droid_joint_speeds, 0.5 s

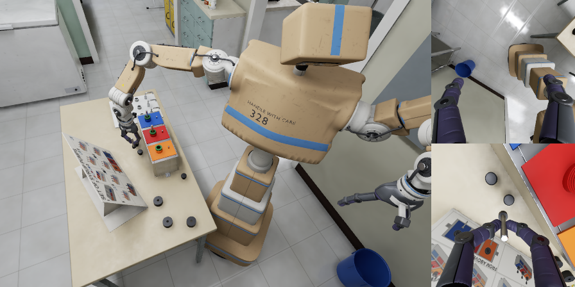R joints 65 85 -116 77 -39 8 -16, 185 -636 128, 0 0 -100, -22 98 0, 4, tips 0 -10 146, 0 11 146. L joints -9 147 26 126 -54 47 -110, 287 331 517, 0 0 -100, 0 -100 0, 126, tips 0 74 146, 0 -74 147. Torso joints 663. Base. Camera 719 -4 1093, -60 -20 -78, -43 90 10

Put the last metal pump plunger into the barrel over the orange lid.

[0.25, 0.38, 0.30, 0.78, -0.55, -0.40, 0.20, 1.00, 0.000, 0.000, 0.000, 0.000, 0.000, 0.000, 0.00, 0.00, 0.00, 0.00, 0.00, 0.00, 0.00, 0.00, 0.000, 0.000, 0.000, 0.000, 0.000, 0.000, 0.000, 0.000, 0.000, 0.000]
